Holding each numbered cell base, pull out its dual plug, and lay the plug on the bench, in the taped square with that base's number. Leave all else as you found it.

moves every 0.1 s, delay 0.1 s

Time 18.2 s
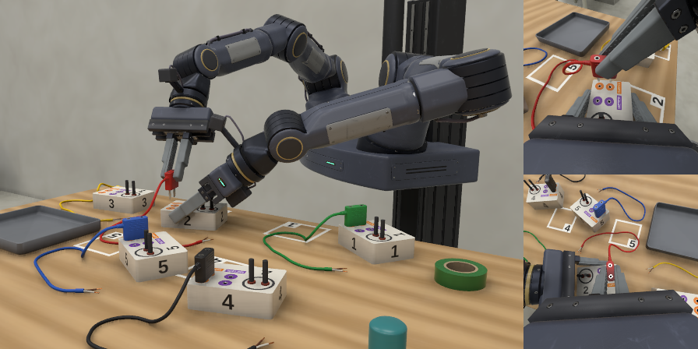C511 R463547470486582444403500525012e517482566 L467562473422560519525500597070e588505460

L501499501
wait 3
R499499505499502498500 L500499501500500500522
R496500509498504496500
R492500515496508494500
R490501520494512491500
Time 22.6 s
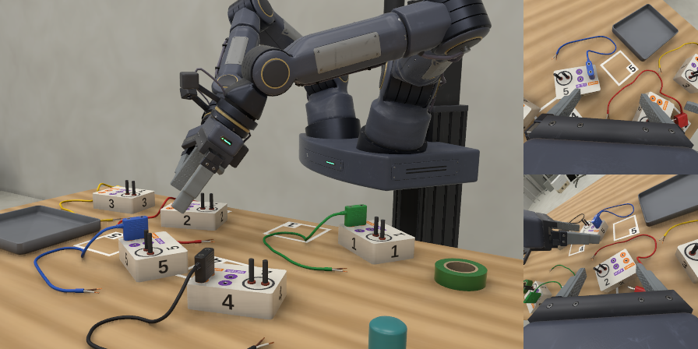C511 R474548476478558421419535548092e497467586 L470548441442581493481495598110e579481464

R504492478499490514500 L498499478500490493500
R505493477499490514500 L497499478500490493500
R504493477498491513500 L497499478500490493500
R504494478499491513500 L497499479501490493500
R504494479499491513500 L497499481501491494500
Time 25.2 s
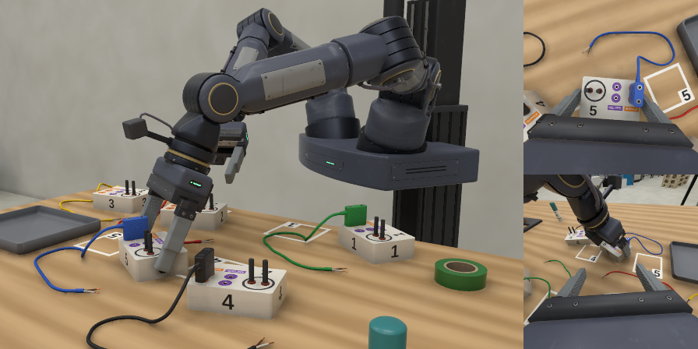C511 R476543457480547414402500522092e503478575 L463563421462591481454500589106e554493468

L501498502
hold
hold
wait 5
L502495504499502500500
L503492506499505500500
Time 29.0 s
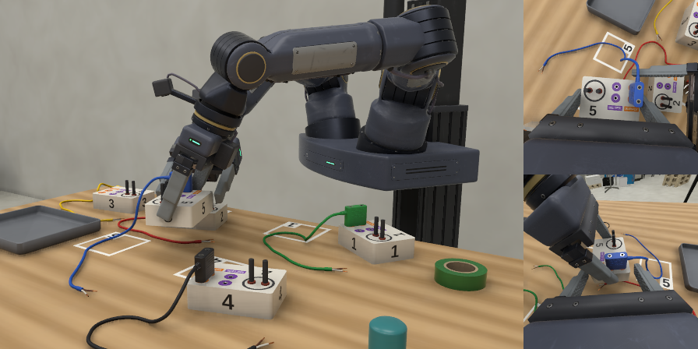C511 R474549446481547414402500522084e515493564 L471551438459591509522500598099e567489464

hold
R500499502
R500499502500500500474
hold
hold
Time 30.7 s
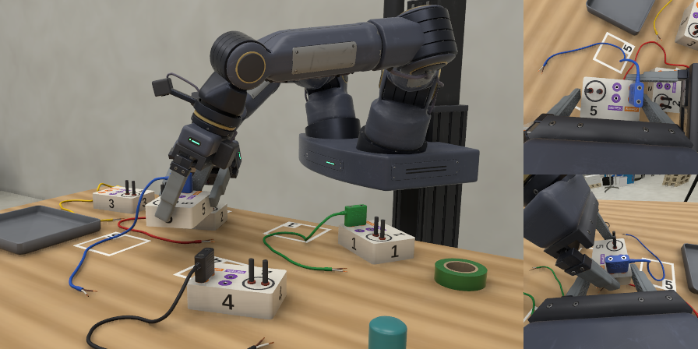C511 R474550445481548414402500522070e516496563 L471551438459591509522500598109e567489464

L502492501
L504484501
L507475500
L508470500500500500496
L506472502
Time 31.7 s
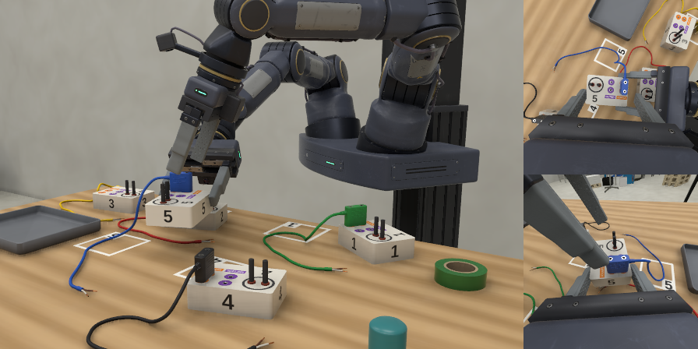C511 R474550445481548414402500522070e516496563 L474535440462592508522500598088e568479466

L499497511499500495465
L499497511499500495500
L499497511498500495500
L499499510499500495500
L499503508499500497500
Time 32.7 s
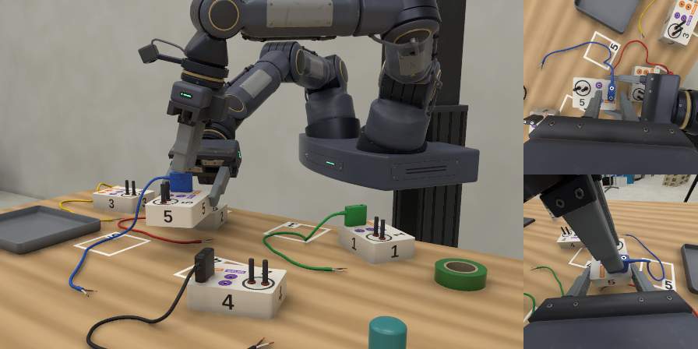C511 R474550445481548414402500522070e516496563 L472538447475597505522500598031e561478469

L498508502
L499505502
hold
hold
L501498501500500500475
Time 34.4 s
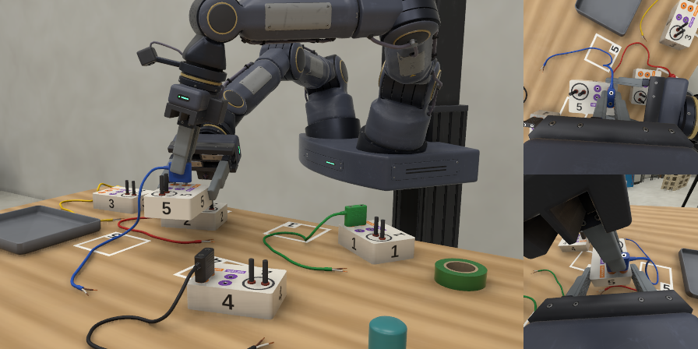C511 R473548444480546414402499522070e516495563 L471537447474596504522501598012e561478469

L504479501501500499500
L503491502
L501497502501500498500
hold
hold
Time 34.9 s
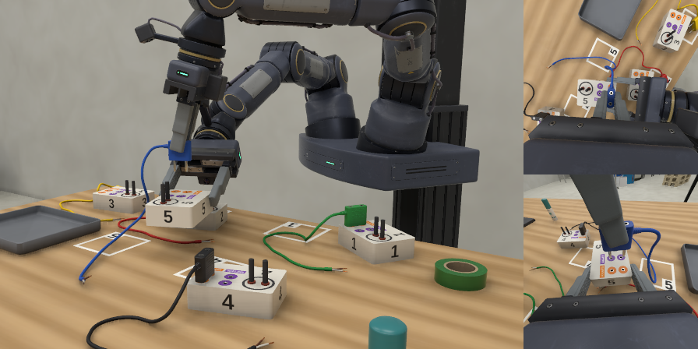C511 R474550445481548414402500522070e516496563 L471530447475597506522500598012e560475470

hold
hold
hold
R504498504 L498501501501498501500
R509498508 L495504501503495501500
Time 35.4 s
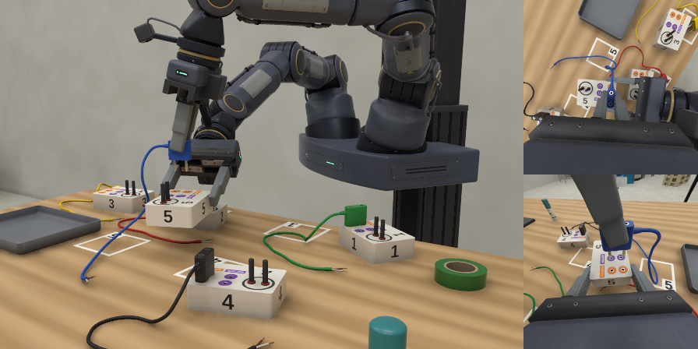C511 R474550445481548414402500522070e516496563 L471530447475597506521500598012e560475471

R517498513 L490508500506491501500
R524499518 L485511500508487502500
R528499519 L482513499509484503500
R526499518e479487517 L482513499510484503500
R521499514e486493511 L482514499510484502500
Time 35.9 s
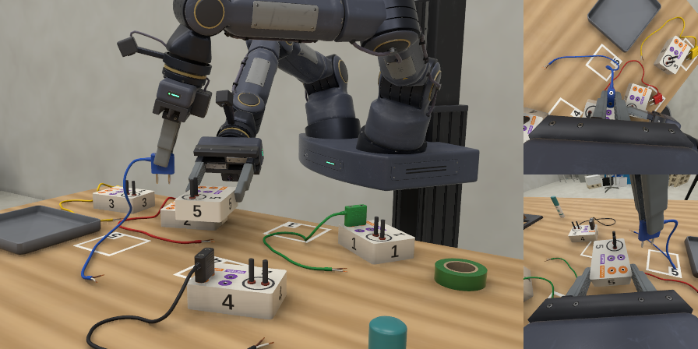C511 R485550452480547414403500522070e509484569 L463536446470594513500486599012e554481471

R513498510499499500500e493496506 L481514499510484502500
R506498506e497498503 L480516498510483503500
Re499501500 L478519498509483503500
R501499501 L475524497509484503500
L473530497510483502500
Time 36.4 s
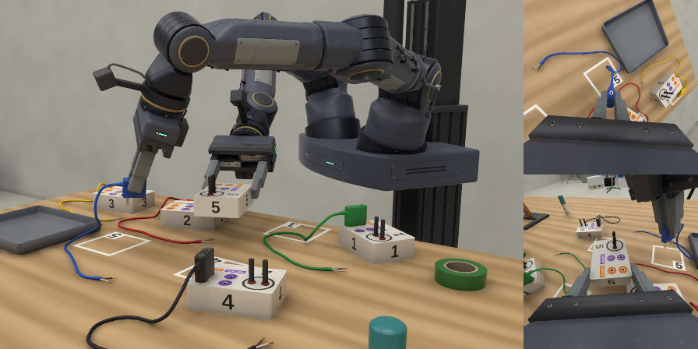C511 R489550455481547414402500521070e504481573 L452546445460590520471468590012e544491473

L478528498510483502500
L486523501509484502500
R501498501 L496515503507486502500
L504508504506490502500
L506502504504494502500
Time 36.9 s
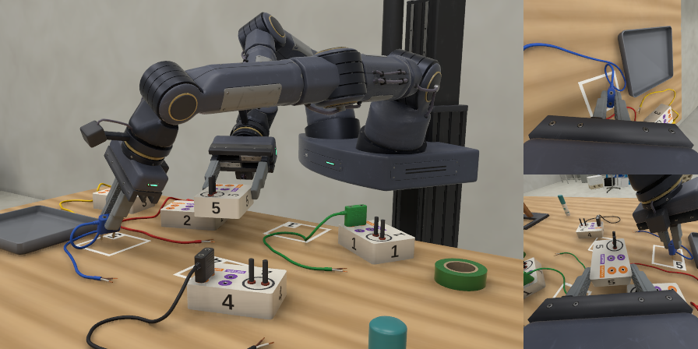C511 R489550455481547414402500521070e504481573 L444559444452585522449453572012e535504477

L503499503502497501518
hold
hold
hold
hold
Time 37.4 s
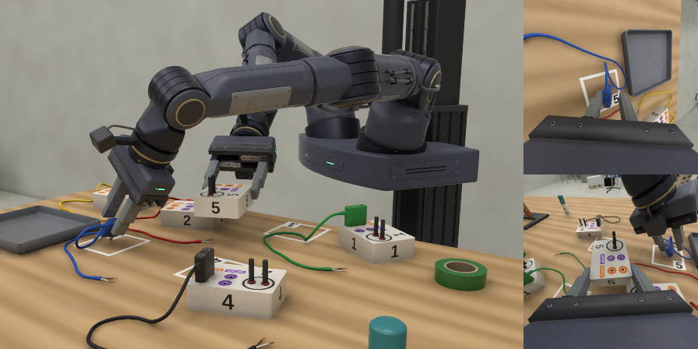C511 R489550455481547414402500521070e504481573 L444559445450583523447450569030e540504474

L501499502
hold
hold
hold
L502500500
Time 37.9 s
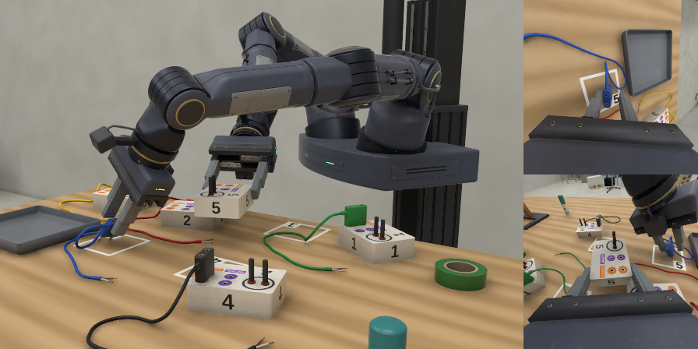C511 R489550455481547414402500521070e504481573 L444559445450583523447450569030e540504474

L504501498
L506501496
L507497494
L507487494
L507475495499501500500
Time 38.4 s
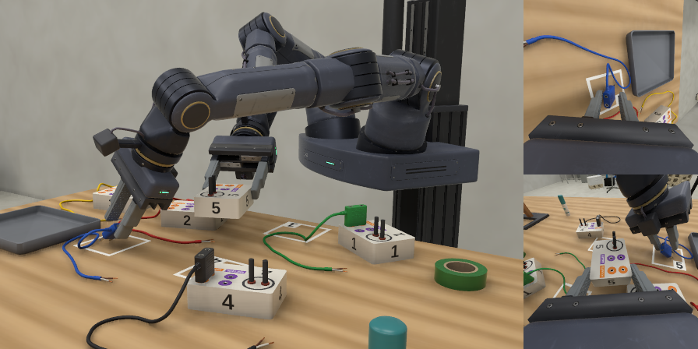C511 R489550455481547414402500521070e504481573 L447559442450583523447450569030e541504474

L508465498498502500500
L511460501497504500515
L517464503495508500500
L522473505492511501540
L526482506490514501540
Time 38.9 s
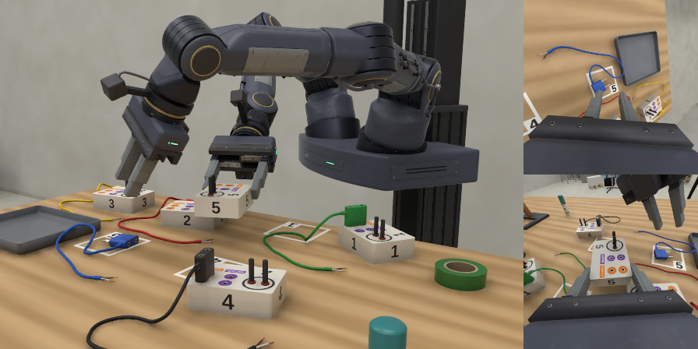C511 R489550455481547414402500521070e504481573 L453542441452585522454454576030e546494471

L529488507490516501540
L530491507489516501540
L530492506489516501540e530482495
L530492507489516501530e528484496
L530492507489516501500e529486497
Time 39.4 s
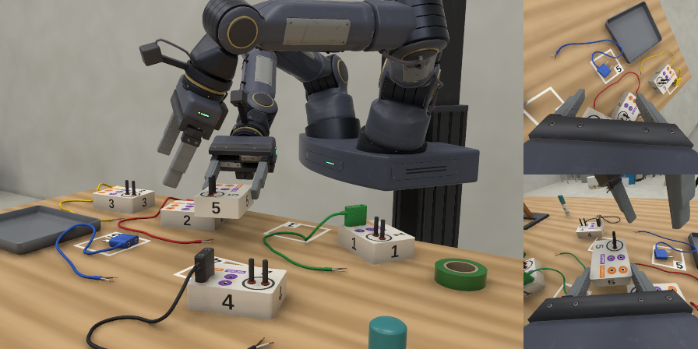C511 R489550455481547414402500521070e504481573 L466537444455588518476469592094e564484466

L530491506489516501500
L529491506490516501500
L530493506490516501500
L528496506489516501500
L524501505491513501500
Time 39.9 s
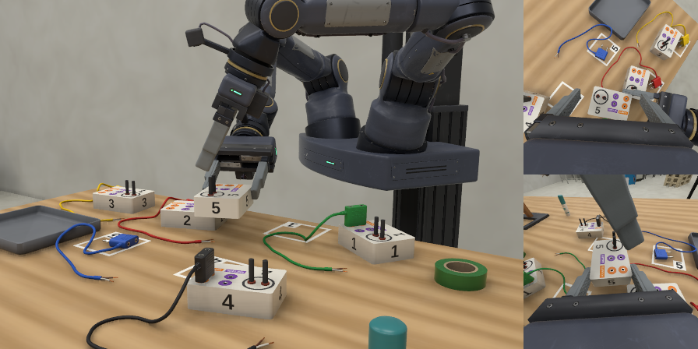C511 R489550455481547414402500521070e504481573 L484533447458590512509491599110e581476466

L519506505494510500500
L512506503496506500500
L505503502
hold
L501500501500500500500
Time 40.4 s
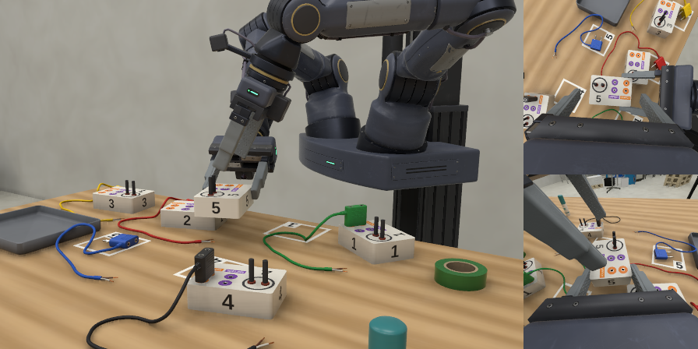C511 R489550455481547414402500521070e504481573 L490535448458591509522500598110e589474467

hold
hold
L499503502
L498507502
L497514502
L496520503500500500496
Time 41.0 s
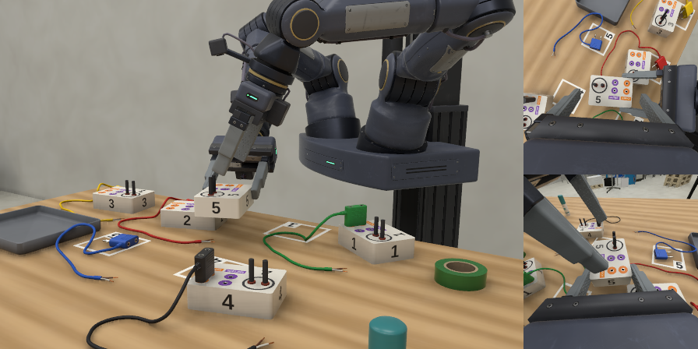C511 R489550455481547414402500521070e504481573 L490537448459591509522500598110e589475466

L495524503
L494523503
L496518502
L498512501
L499506502
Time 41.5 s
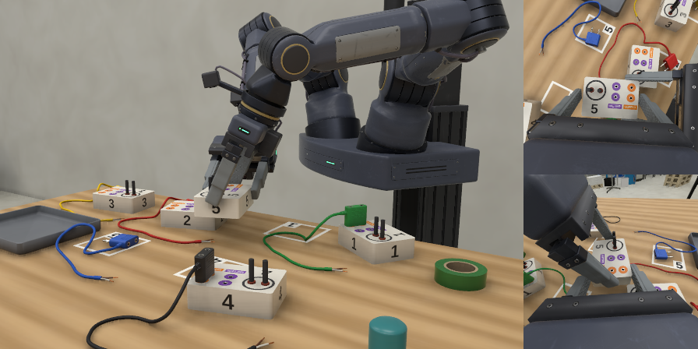C511 R489550455481547414402500521070e504481573 L487549449459591509522500598106e586481464

L500501502
hold
L501498501500500500482
hold
hold
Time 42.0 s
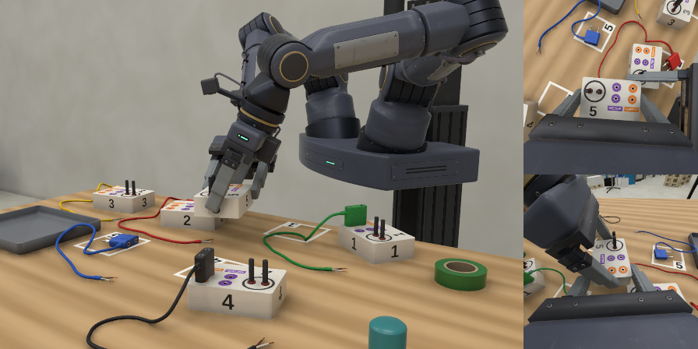C511 R489550455481547414402500521070e504481573 L487551449459591509522500598100e585482464

hold
hold
hold
R500499502500500500522
hold
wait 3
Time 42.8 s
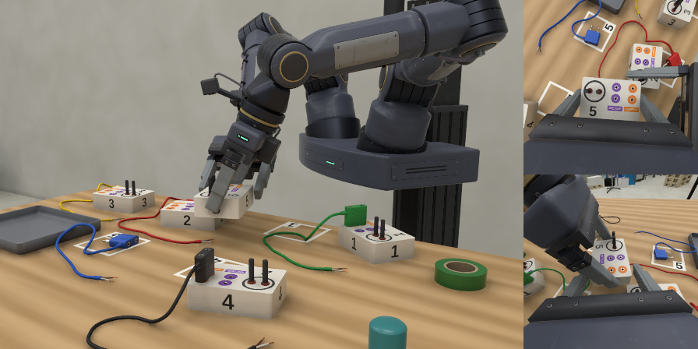C511 R489550455481547414402500521081e504481573 L487551449459591509522500598099e585482464

hold
R502498503
R503496508
R504491515 L500499501
R505486524 L499499500499499500500
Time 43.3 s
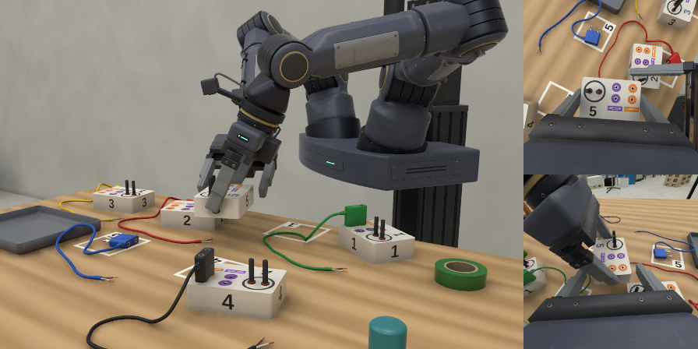C511 R490549457481547414402500521092e503480574 L487551449459591509522500598099e585482464

R505486526e486484519 L496500495499496500500
R505488522e489488516 L490501489500491500500
R504493513e494493510 L485504483500487500500
R504497504500498500500e497500503 L481506477500483500500
R507502496500496500500 L478508474500481501500
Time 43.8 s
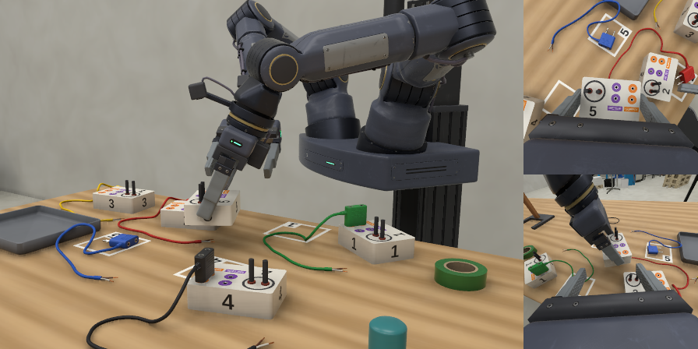C511 R492543467481547414402500521092e497473583 L481553442458591503506500600099e581483464

R510506490499493500500 L478509474499481500500
R515508486498489500500 L479509474499480500500
R516510485498488500500 L478509475499480500500
R518509484498487500500 L481509477499482500500
R518509483498487500500 L484509481499485500500
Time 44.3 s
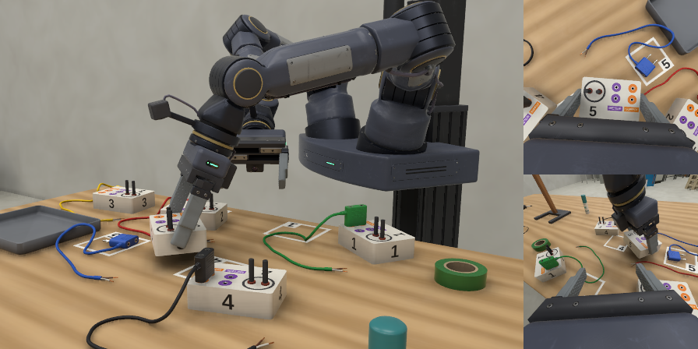C511 R499548460496545411400500504092e495482581 L469558428460591488471500596099e565488465

R517509484498488500500 L488509485499488501500
R516508487498489500500 L491508489499492501500
R513506490498491500500 L495506492500494500500
R507503495499495500500 L497503497500497500500
R503500498 L499500499499498500510
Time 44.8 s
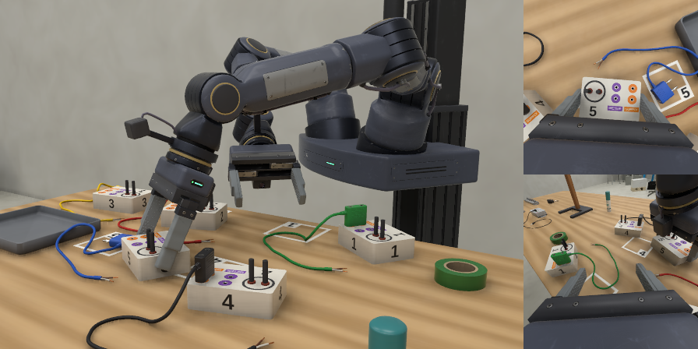C511 R506552452514543411401500485092e495495577 L464563421462591481455499589099e555494467

R502500500499499500500 L501500501
hold
R499499502500500500500
hold
hold
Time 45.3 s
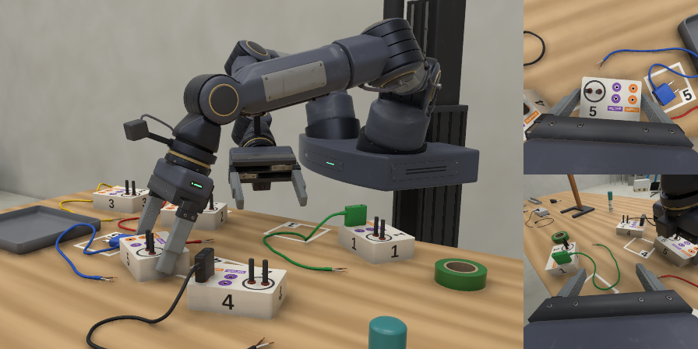C511 R507553451515542411401500483092e495497576 L464564421462591480454500589109e554494467

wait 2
L501494502
L503488503
L505478504
L507472503
L508470502500499500500
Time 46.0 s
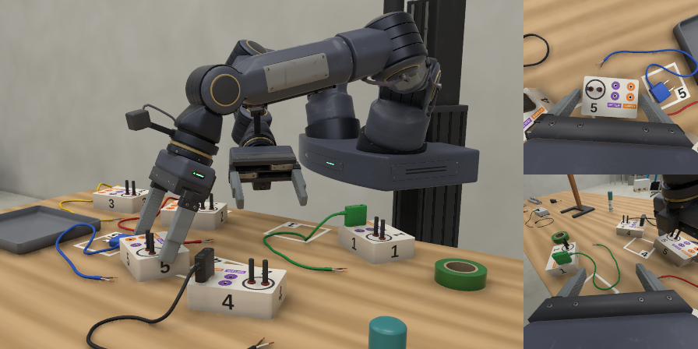C511 R507553451515542411401500483092e496496576 L464559421462590480454500589109e556490467

R501499501 L511473499500496500500
L514482493500492500500
L518491487499488501500
L520496484498485501500
L521498482498484501500
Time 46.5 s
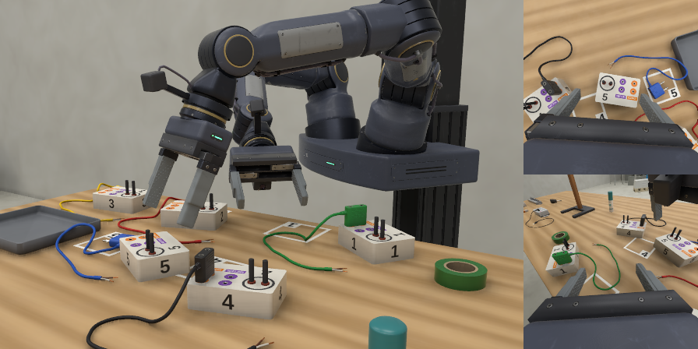C511 R507553451515542411401500483092e496496576 L471548418464590475444500583109e561482468

L520498482499484501500
L521498482499484501500
L522498482498483501500
L522499482498484501500
L522499482498484501500
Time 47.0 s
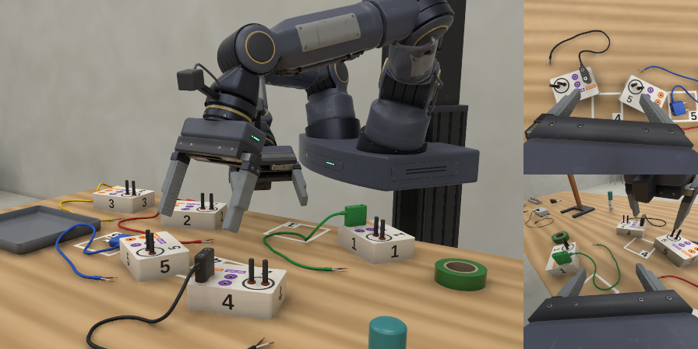C511 R507553451515542411401500483092e496496576 L482548408472589463422501562109e565478468

L522498482498483502500
L521498483498484501500
L520498483499485501500
L516499487499488501500
L512499492499491500500
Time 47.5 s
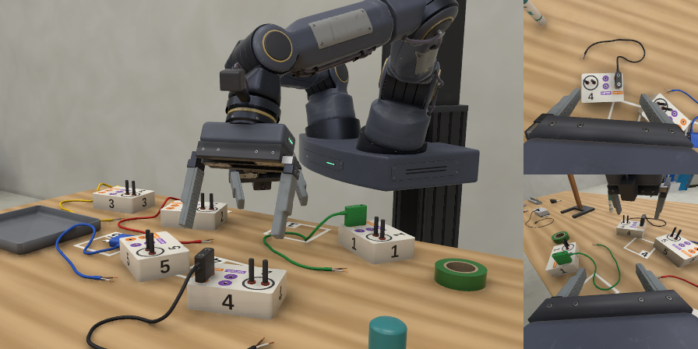C511 R507553451515542411401500483092e496496576 L493548398482587454407500536109e566477468

L506498497
hold
hold
L501502500
L500507499
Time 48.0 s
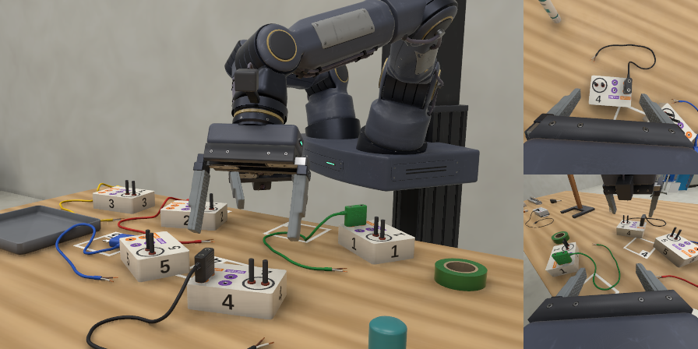C511 R507553451515542411401500483092e496496576 L496548395486587452404500529109e566477468

L499515497
L498520496500500500497
L499524495
L499523495
L499518496
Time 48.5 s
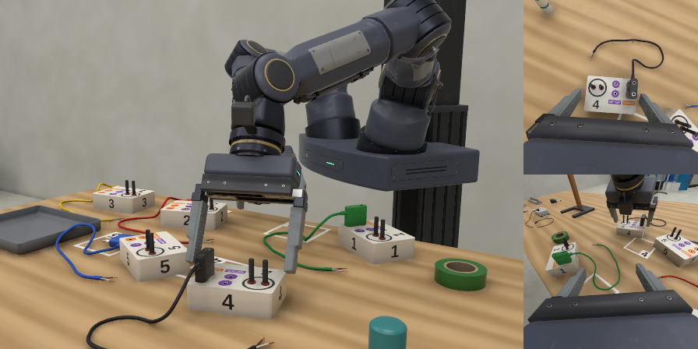C511 R507553451515542411401500483092e496496576 L495558392486587452404501529106e564483467

L499511498499500501500
L500505500
hold
hold
L501498501500500500481
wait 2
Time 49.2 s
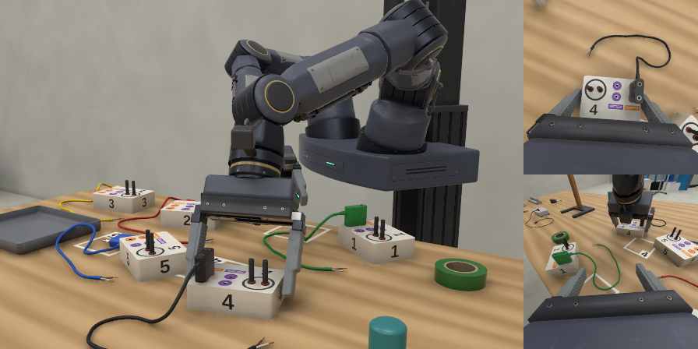C511 R507553451515542411401500483092e496496576 L495563391486587452404500529106e562488466

hold
hold
hold
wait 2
L501497504500502500500
L502495507500505500500
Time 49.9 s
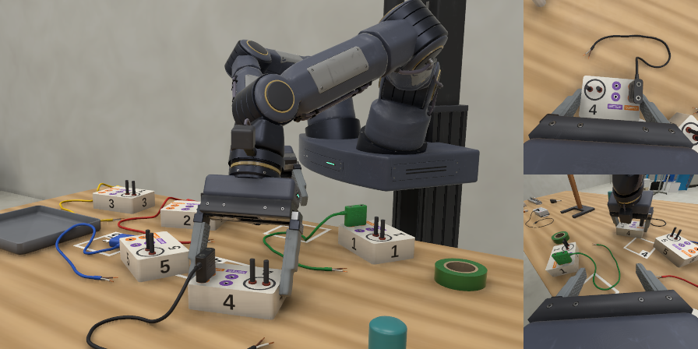C511 R507553451515542411401500483092e496496576 L495563391486587452404500529099e562488466

L504492512500509500500
L506490518500513500500
L508492522500516500500
L508495524500518500500
L508497525500519500500
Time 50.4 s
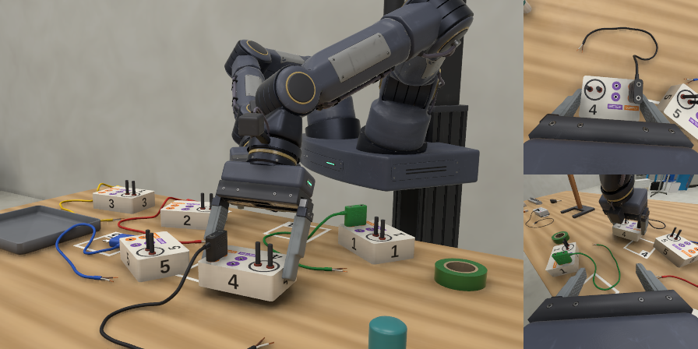C511 R507553451515542411401500483092e496496576 L497560398477587456411500547099e572481466

L508498526500519500500
L509498527500520500500
L508497526500519500500
L508498526501519501500
L509498527501520500500
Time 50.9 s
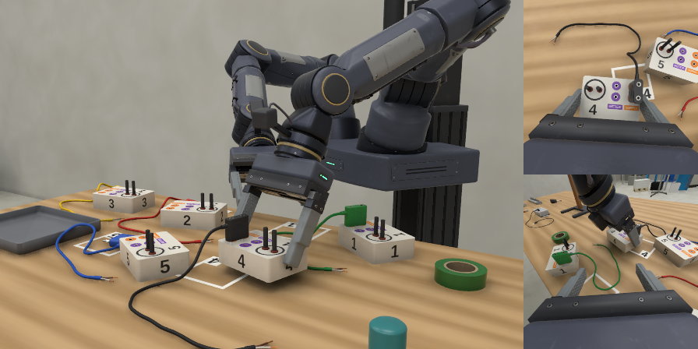C511 R507553451515542411401500483092e496496576 L502559413462587467436501577099e586476466

L510498526500520500500
L509498526500519500500
L509498527500519501500
L509498526500519500500
L508499522500516500500
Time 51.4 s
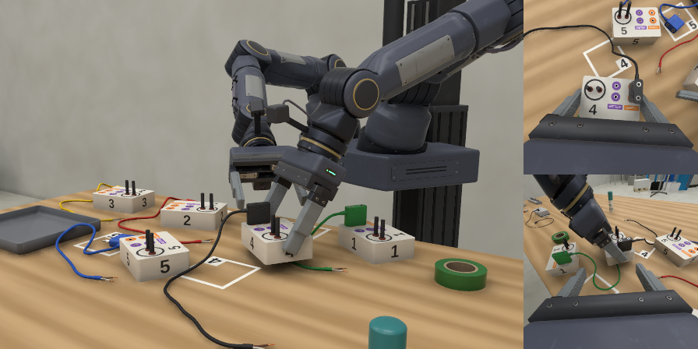C511 R507553451515542411401500483092e496496576 L506559427452586483468501595099e599477467

L506499518501512500500
L504499512501508500500
hold
hold
hold
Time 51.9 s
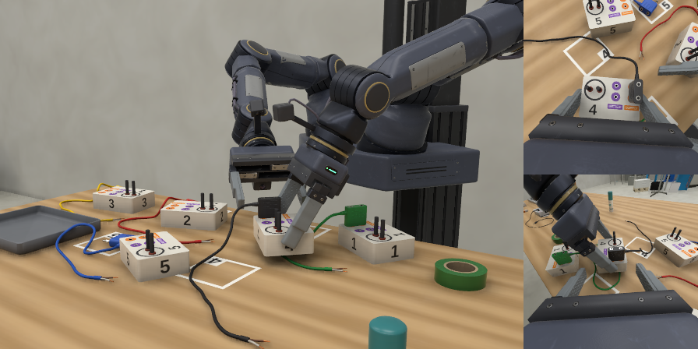C511 R507553451515542411401500483092e496496576 L508559433451587492484500599099e605480467

hold
R501500499
R502502495
R503505489
R504507484500500500492
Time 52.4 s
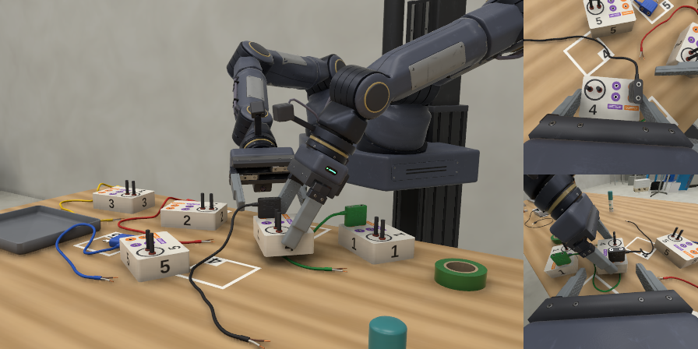C511 R507553450515542411401500483092e497497575 L508559433451587492484500599099e605480467

R504508481
R504508481
R503506486
R503504491
R501501496
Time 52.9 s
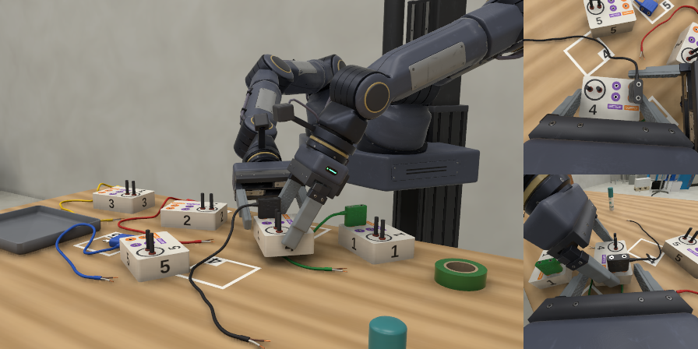C511 R509558440515543411401500483084e508505566 L509559433451587492483500599099e605480467

hold
hold
R501499502500500500474
hold
hold
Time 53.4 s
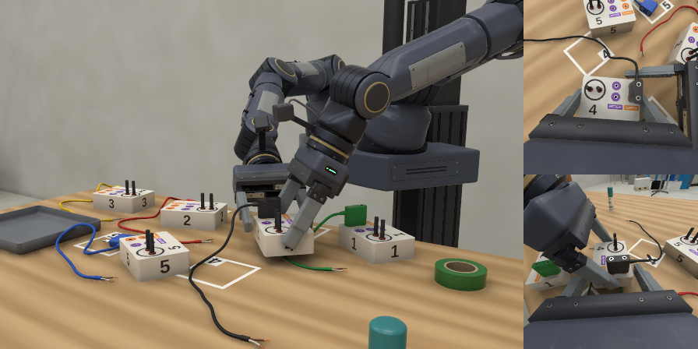C511 R509558439515543411401500483084e510507565 L508559433451587492483500599099e605480467

hold
hold
hold
hold
hold
L500499501499500500510
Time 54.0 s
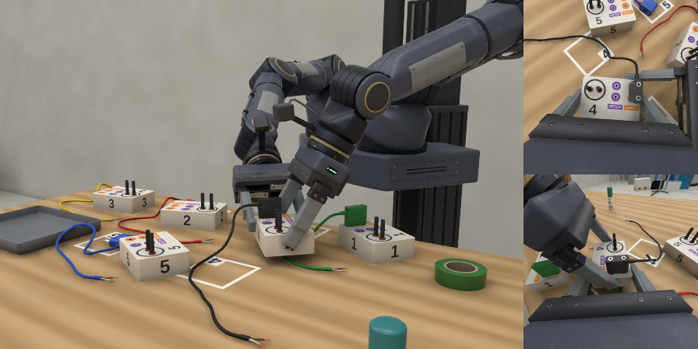C511 R509558439515543411401500483070e511507565 L509559433451587492484500599099e605480467

hold
hold
hold
hold
hold
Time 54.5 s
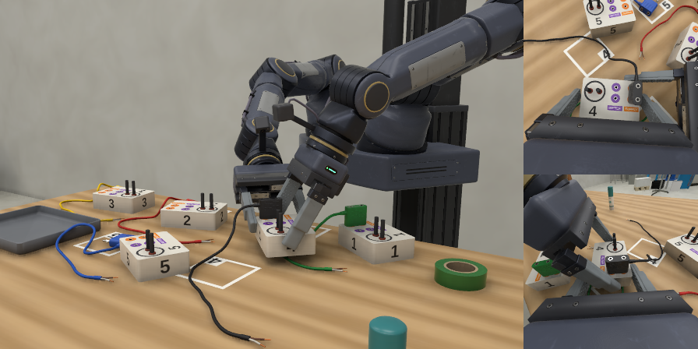C511 R509559439515543411401500483070e511507565 L508559433451587492484500599109e605480467

L502496502
L503492502
L505484502
L507476502
L508471503501500500496
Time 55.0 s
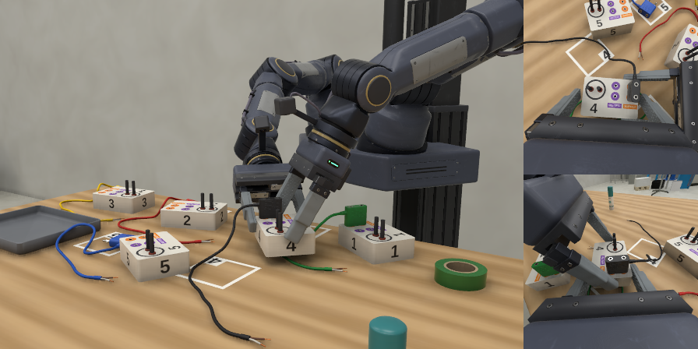C511 R509558439515543411401500483070e511507565 L509557433451587491484501599109e606478468

L507471504501500499500
L504478506500500497465
L500486508500500495500
L497493508501500494460
L495495509502500493460
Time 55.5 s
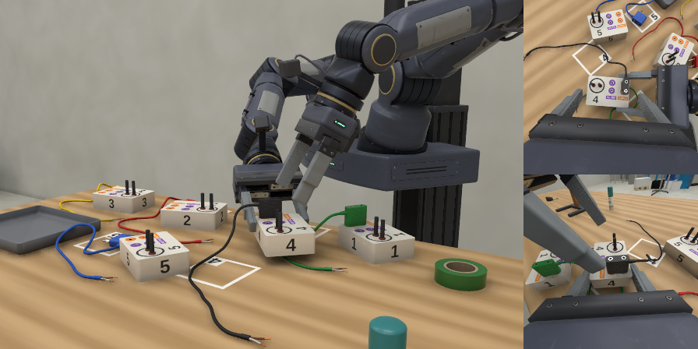C511 R509558439515543411401500483070e511507565 L512544435455589492484500599095e607470472

L495496510502500492460
L495496510501500492465
L496497509501500493500
L496497509501500493500
L496499508501500493500
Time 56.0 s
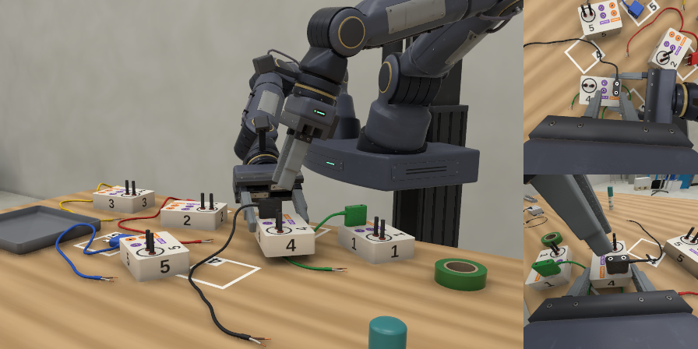C511 R509558439515543411401500483070e511507565 L509543439467594495484500599031e599466471

L496503506500500495500
L496508504
L496511503500500499500
L497513501500500500493
L497513501
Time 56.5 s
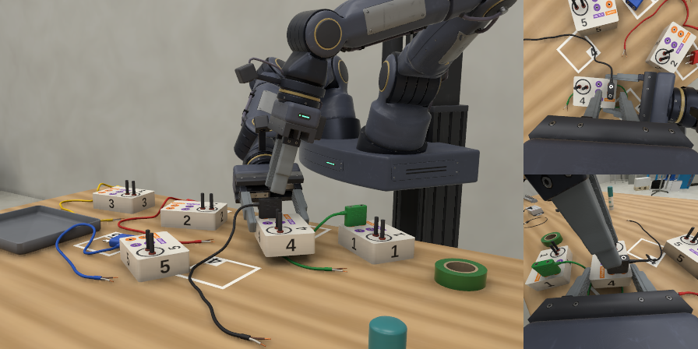C511 R509558439515543411401500483070e511507565 L507546442475597496483500599031e593467470

L497511501
L498508501
L499504500
L500501501
hold
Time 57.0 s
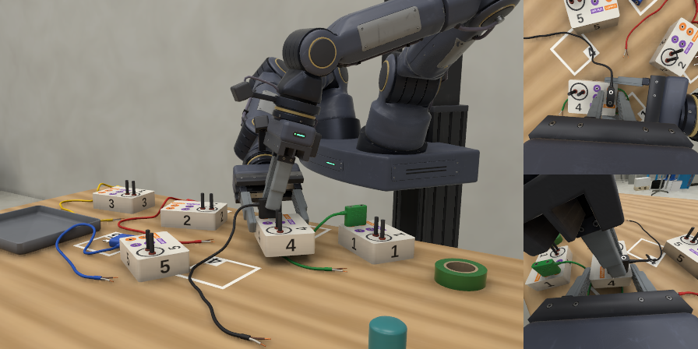C511 R509558439515543411401500483070e511507565 L505551441474597496483500599024e591470468

L501499502500500500475
L501499501
hold
hold
hold
hold
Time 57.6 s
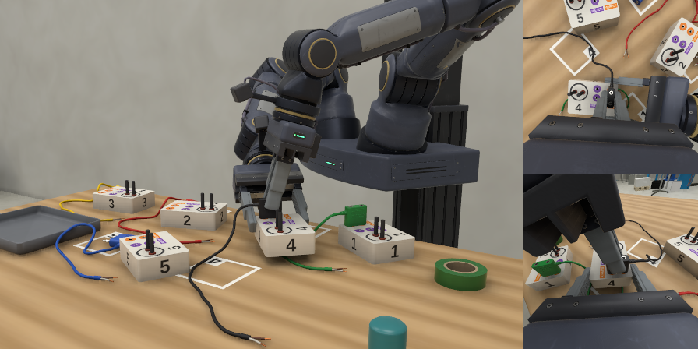C511 R509558439515543411401500483070e511507565 L505552441474597496483500599012e591471468

L500496501
L500494501499500500500
L499489501
L498485501498501501500
L498481502
R502507503501500500500 L499477502
